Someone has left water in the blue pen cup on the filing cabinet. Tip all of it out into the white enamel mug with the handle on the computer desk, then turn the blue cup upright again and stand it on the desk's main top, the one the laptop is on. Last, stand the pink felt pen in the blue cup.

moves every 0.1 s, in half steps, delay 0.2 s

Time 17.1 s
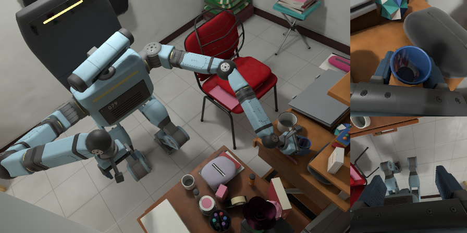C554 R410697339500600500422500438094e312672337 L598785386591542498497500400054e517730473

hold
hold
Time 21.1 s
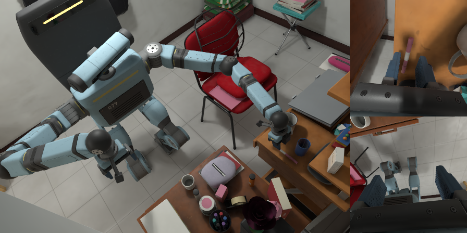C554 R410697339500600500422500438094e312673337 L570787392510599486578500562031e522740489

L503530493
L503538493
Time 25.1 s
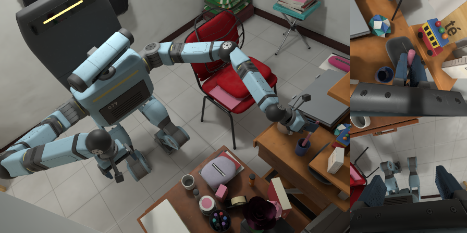C554 R410697339500600500422500438094e312673337 L598742385587546482497468405010e522713487

L502522499521508485500
L502512499510504493500
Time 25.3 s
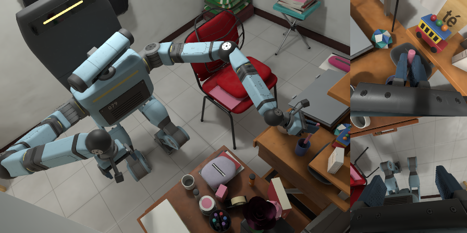C554 R410697339500600500422500438094e312673337 L599745385592536482485489402010e522713486

hold
hold
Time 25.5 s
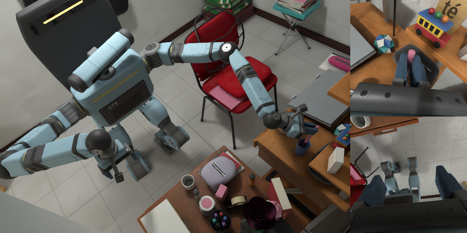C554 R410697339500600500422500438094e312673337 L599747385593531482481499402010e522714486

hold
L498510501
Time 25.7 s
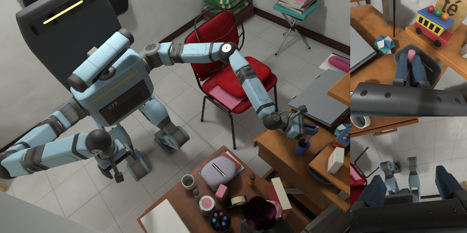C554 R410697339500600500422500438094e312673337 L599748385593531482481500402010e522714485

L496524501
L494544502
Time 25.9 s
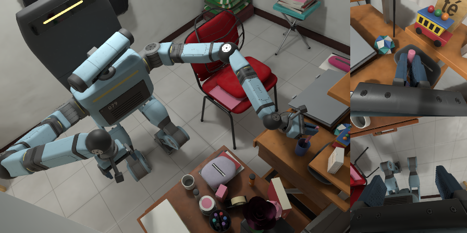C554 R410697339500600500422500438094e312673337 L599748385593531482481500402010e522714485

L493560500500502500500
L493566500
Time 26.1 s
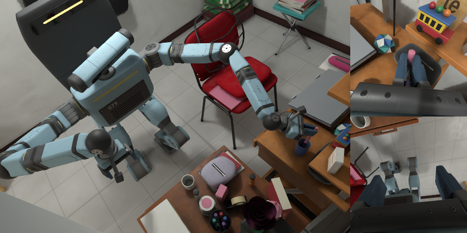C554 R410697339500600500422500438094e312673337 L599750385593531482481500402010e522715485

L491564501
L491554501
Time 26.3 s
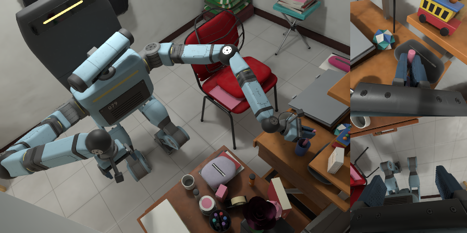C554 R410697339500600500422500438094e312673337 L598757385593531481480500402010e522718485

L494540502
L497524500
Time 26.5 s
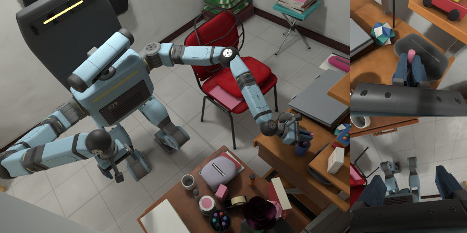C554 R410697339500600500422500438094e312673337 L597764385593531481480500402010e522721485

L498514501
L498506501
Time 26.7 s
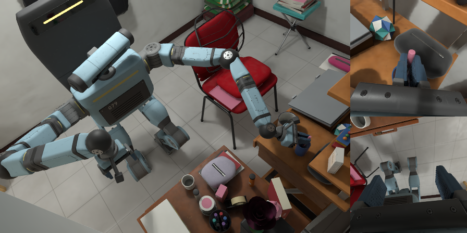C554 R410697339500600500422500438094e312673337 L596769386593531481480500402010e522724484

hold
hold
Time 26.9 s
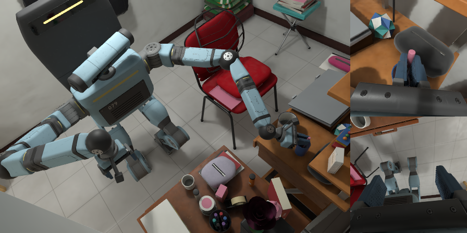C554 R410697339500600500422500438094e312673337 L596770385593531481480500402010e522725484

L500500500500500500526
Le499494498
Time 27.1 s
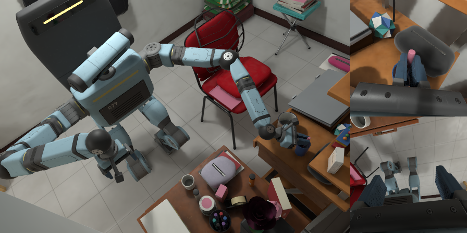C554 R410697339500600500422500438094e312673337 L596771386593531481480500402010e522725484

hold
hold
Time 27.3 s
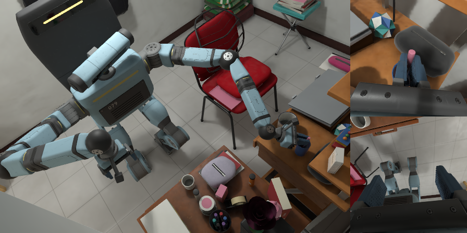C554 R410697339500600500422500438094e312673337 L596771386593531481480500402011e522725484

L496498501
L490494502
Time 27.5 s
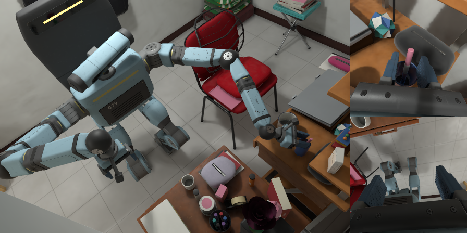C554 R410697339500600500422500438094e312672337 L596770386593531481480500402036e522724484

L476486507500500500504
L460476509
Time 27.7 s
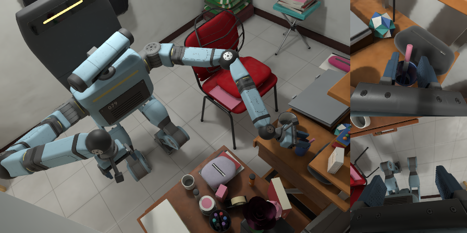C554 R410697339500600500422500438094e312672337 L596770386593531481480500402036e522724484

L449458514500500500521
L439442521
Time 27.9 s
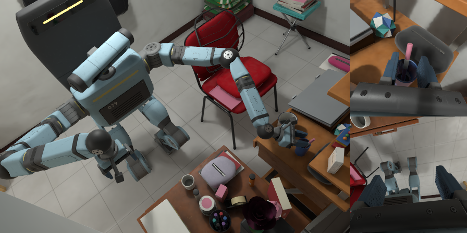C554 R410697339500600500422500438094e312672337 L593769386593531481480500402040e522723486

L438434524498500501525e507458541
L443432523e504456537
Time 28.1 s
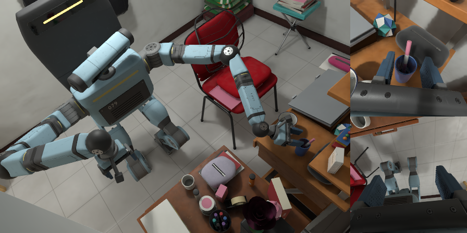C554 R410697339500600500422500438094e312672337 L588765388593531481480500402060e523720490

L456442521501500502512
L471460515
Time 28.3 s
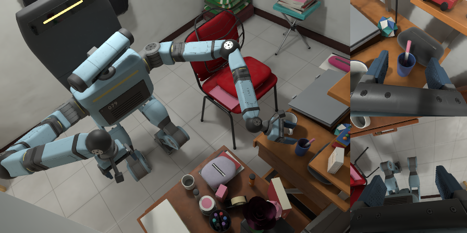C554 R410697339500600500422500438094e312673337 L580758390593531480479499402082e524715495

L486478508
hold
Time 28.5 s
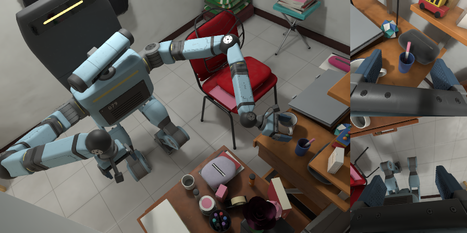C554 R410697339500600500422500438094e312673337 L575751393593531480479499402094e524711498

hold
L500500500
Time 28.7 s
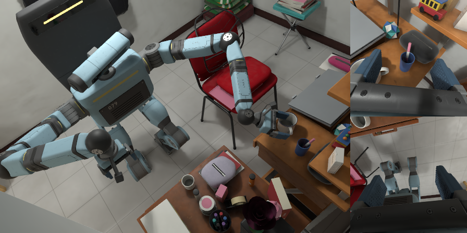C554 R410697339500600500422500438094e312673337 L573748394593531480479500402094e524710500

hold
hold
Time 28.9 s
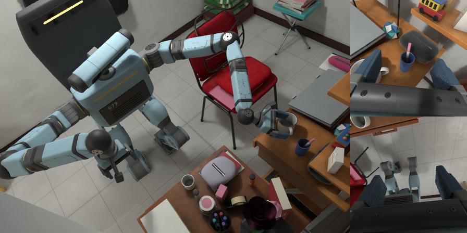C554 R410697339500600500422500438094e312673337 L573748394593531480479500402094e524710500

hold
hold
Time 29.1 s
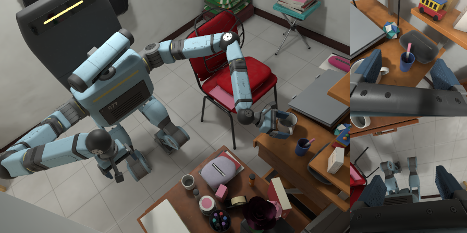C554 R410697339500600500422500438094e312673337 L573748394593532480479500402094e524710500

hold
hold
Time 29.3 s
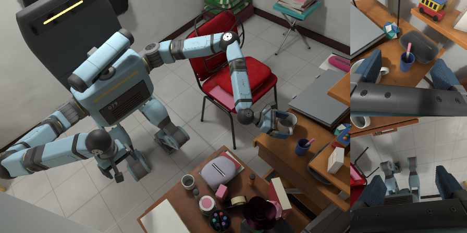C554 R410697339500600500422500438094e312673337 L573748394593531480479500402094e524710500

hold
hold
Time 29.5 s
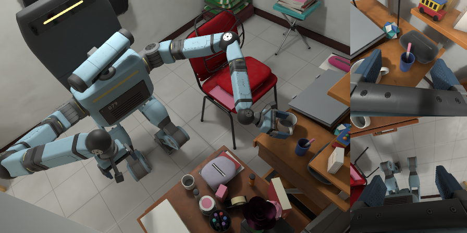C554 R410697339500600500422500438094e312673337 L573748394593531480479500402094e524710500

hold
hold
